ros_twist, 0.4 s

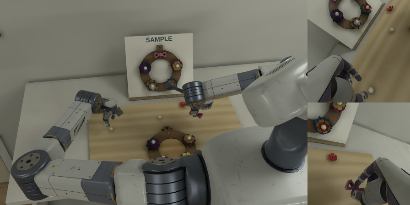R 557 -14 88, 0 0 -100, 78 -63 0, 1, tips 15 36 125, 16 60 126, 7 45 66, -10 42 59, -22 40 54. L 581 325 67, 0 0 -100, -86 51 0, 14, tips 15 -26 125, 15 -67 125, 7 -44 74, -10 -40 66, -21 -39 60. Base. Camera -257 317 1006, 69 -13 -71, -16 -99 3

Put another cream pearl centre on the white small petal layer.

right_twist: {linear: {x: -0.043, y: 0.139, z: -0.012}, angular: {x: 0.00, y: 0.01, z: 0.70}}
right_gripper: {position: 0.000}
right_thumb: {thumb_x: 0.000, thumb_y: 0.000, thumb_z: 0.000}
right_index: {index_x: 0.000, index_y: 0.000, index_z: 0.000}
right_middle: {middle_x: 0.000, middle_y: 0.000, middle_z: 0.000}
right_ring: {ring_x: 0.000, ring_y: 0.000, ring_z: 0.000}
right_little: {little_x: 0.000, little_y: 0.000, little_z: 0.000}
left_twist: {linear: {x: 0.000, y: 0.000, z: 0.000}, angular: {x: 0.00, y: 0.00, z: 0.00}}
left_gripper: {position: 0.014}
left_thumb: {thumb_x: 0.000, thumb_y: 0.000, thumb_z: 0.000}
left_index: {index_x: 0.000, index_y: 0.000, index_z: 0.000}
left_middle: {middle_x: 0.000, middle_y: 0.000, middle_z: 0.000}
left_ring: {ring_x: 0.000, ring_y: 0.000, ring_z: 0.000}
left_little: {little_x: 0.000, little_y: 0.000, little_z: 0.000}
cmd_vel: {linear: {x: 0.000, y: 0.000}, angular: {z: 0.000}}
